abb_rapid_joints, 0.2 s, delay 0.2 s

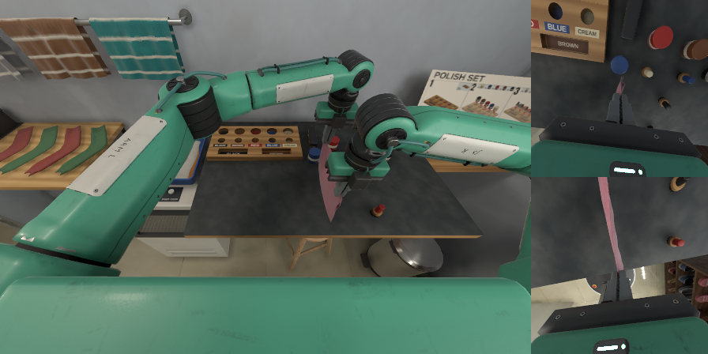R joints 88 52 -78 138 -84 98 -92, 382 -194 1002, 1 0 -100, -3 -100 0, 3. L joints 94 -12 -88 62 91 -93 72, 587 -203 1001, 2 1 -100, -3 -100 -1, 2. Torso joints 602. Base. Head 0 52. Camera 131 -3 1386, 61 0 -79, 0 -100 0
T_ROB_R: MoveAbsJ [87.8,52.4,-77.5,138.0,-83.7,98.2,-92.3], vmax, fine, tool0;
T_ROB_R: g_MoveTo 2.7;
T_ROB_L: MoveAbsJ [94.0,-11.9,-87.6,61.7,91.4,-93.1,71.8], vmax, fine, tool0;
T_ROB_L: g_MoveTo 2.3;
Set_torso [602.3];
Set_base [0.0,0.0,0.0];
Set_head [0.1,52.0];

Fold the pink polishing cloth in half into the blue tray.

T_ROB_R: MoveAbsJ [90.3,49.5,-76.1,135.4,-82.4,99.5,-93.7], vmax, fine, tool0;
T_ROB_R: g_MoveTo 5.6;
T_ROB_L: MoveAbsJ [95.9,-9.4,-86.8,62.9,91.3,-94.0,72.7], vmax, fine, tool0;
T_ROB_L: g_MoveTo 0.0;
Set_torso [606.2];
Set_base [0.0,-0.1,0.0];
